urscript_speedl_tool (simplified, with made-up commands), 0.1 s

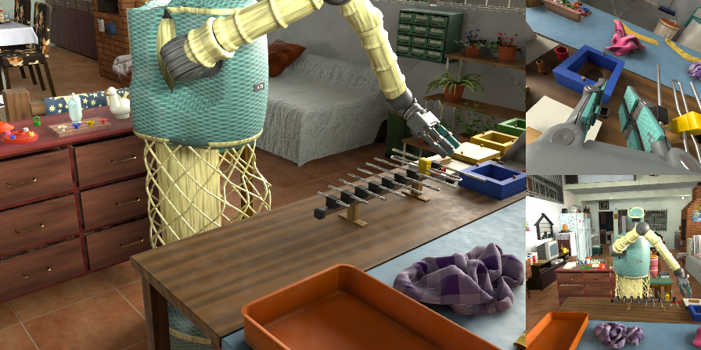R 587 591 1726, 59 54 -60, -70 -1 -71, 32. Base. Camera 706, 0 37 93, 100 0 0

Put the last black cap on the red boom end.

speedl(in_tool([-0.016, 0.005, 0.005, 0.04, 0.03, 0.03]), a=5)
rq_move(182)
set_base([0.000, 0.000, 0.00])
